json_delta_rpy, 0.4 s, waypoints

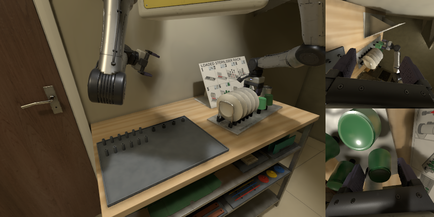R 496 -312 95, 0 -1 -100, 78 62 0, 72. L 276 249 310, 65 -61 -45, 24 -39 89, 94. Base. Camera -530 -31 474, 86 25 -45, 25 -97 -6

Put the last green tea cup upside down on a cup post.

{"right": {"position": {"x": -21.5, "y": -19.7, "z": 82.7}}, "left": {"position": {"x": 0.1, "y": -0.4, "z": 0.0}}}
